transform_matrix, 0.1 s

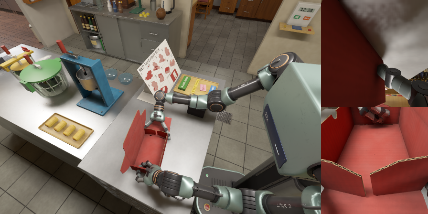R 579 -70 25, -2 86 -50, 100 2 0, 126, tips 0 -83 141, 12 77 145, -12 77 145. L 606 128 31, 67 -29 -68, 40 92 1, 3, tips 0 11 144, 12 -12 145, -12 -6 144. Base. Camera 451 344 796, 14 -63 -76, -98 -20 -1
right matrix: -0.011 1.000 -0.022 0.579 0.503 0.024 0.864 -0.070 0.864 -0.002 -0.503 0.025; gripper: 0.126; thumb: 0.000 -0.083 0.141; index: 0.012 0.077 0.145; middle: -0.012 0.077 0.145
left matrix: -0.621 0.402 0.673 0.606 0.280 0.915 -0.289 0.128 -0.732 0.009 -0.681 0.031; gripper: 0.003; thumb: 0.000 0.011 0.144; index: 0.012 -0.012 0.145; middle: -0.012 -0.006 0.144
base: 0.000 0.000 0.000

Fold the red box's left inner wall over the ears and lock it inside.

right matrix: -0.011 1.000 -0.018 0.582 0.503 0.021 0.864 -0.070 0.864 0.001 -0.503 0.024; gripper: 0.124; thumb: 0.000 -0.071 0.146; index: 0.012 0.070 0.148; middle: -0.012 0.071 0.147
left matrix: -0.608 0.420 0.674 0.604 0.290 0.907 -0.305 0.128 -0.739 0.010 -0.673 0.013; gripper: 0.000; thumb: 0.000 0.003 0.141; index: 0.012 -0.006 0.143; middle: -0.012 -0.004 0.143
